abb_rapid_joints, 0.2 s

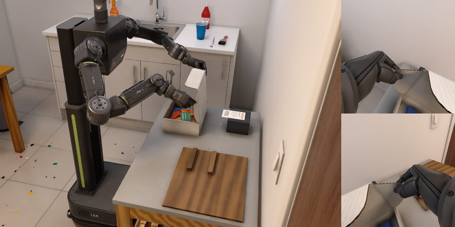R joints 39 54 -54 125 9 -66 131, 552 -162 1032, 55 59 -59, 73 -68 0, 0, tips 10 35 103, 14 43 105, 6 36 54, -8 34 49, -18 34 44. L joints 49 57 -65 125 10 -64 137, 553 165 1032, 55 -59 -59, -73 -68 0, 0, tips 10 -35 103, 14 -43 105, 5 -37 53, -8 -34 49, -18 -33 44. Torso joints 780. Base. Camera 735 -1486 1763, -19 84 -51, 97 23 2
T_ROB_R: MoveAbsJ [38.8,53.6,-53.7,125.5,8.6,-65.8,130.7], vmax, fine, tool0;
T_ROB_R: g_MoveTo 0.0;
T_ROB_R: Set_thumb [9.9,34.9,103.0];
T_ROB_R: Set_index [14.1,42.6,104.9];
T_ROB_R: Set_middle [5.7,36.5,53.7];
T_ROB_R: Set_ring [-8.3,33.6,48.8];
T_ROB_R: Set_little [-18.0,33.6,43.7];
T_ROB_L: MoveAbsJ [48.7,57.4,-65.3,125.1,9.6,-63.7,137.4], vmax, fine, tool0;
T_ROB_L: g_MoveTo 0.0;
T_ROB_L: Set_thumb [10.1,-35.1,103.3];
T_ROB_L: Set_index [14.2,-43.0,105.1];
T_ROB_L: Set_middle [5.5,-36.9,53.5];
T_ROB_L: Set_ring [-8.1,-33.9,48.6];
T_ROB_L: Set_little [-18.0,-33.5,43.9];
Set_torso [779.9];
Set_base [0.0,0.0,0.0];

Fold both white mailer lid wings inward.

T_ROB_R: MoveAbsJ [35.6,52.1,-53.6,128.9,2.3,-69.2,135.3], vmax, fine, tool0;
T_ROB_R: Set_thumb [18.4,68.7,79.7];
T_ROB_R: Set_index [23.3,7.3,77.9];
T_ROB_R: Set_middle [5.7,37.0,53.3];
T_ROB_R: Set_ring [-8.3,34.6,48.1];
T_ROB_R: Set_little [-18.0,34.7,43.0];
T_ROB_L: MoveAbsJ [45.8,56.1,-65.1,128.6,3.5,-67.9,142.3], vmax, fine, tool0;
T_ROB_L: g_MoveTo 0.3;
T_ROB_L: Set_thumb [20.1,-71.1,78.8];
T_ROB_L: Set_index [23.0,-6.8,77.3];
T_ROB_L: Set_middle [5.5,-37.4,53.2];
T_ROB_L: Set_ring [-8.1,-34.0,48.5];
T_ROB_L: Set_little [-17.8,-34.0,43.6];
Set_base [0.0,0.2,0.0];
